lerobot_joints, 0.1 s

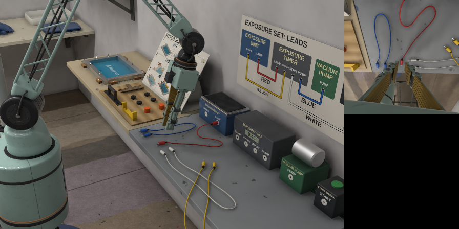R joints 24 24 116 -5 55 167, 532 -245 97, -26 4 -97, -14 -99 0, 25. Torso joints 30. Base. Camera -151 -1519 886, 43 78 -46, 88 -48 0
{"j1.pos": 23.7, "j2.pos": 24.0, "j3.pos": 115.7, "j4.pos": -4.6, "j5.pos": 55.1, "j6.pos": 167.5, "grip.pos": 14, "t1.pos": 29.9, "forward.pos": 0.0, "left.pos": 0.0, "turn_left.pos": 0.0}

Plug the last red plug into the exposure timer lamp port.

{"j1.pos": 23.5, "j2.pos": 25.7, "j3.pos": 115.4, "j4.pos": -5.5, "j5.pos": 56.6, "j6.pos": 168.4, "grip.pos": 14, "t1.pos": 30.0, "forward.pos": 0.0, "left.pos": -0.1, "turn_left.pos": 0.0}
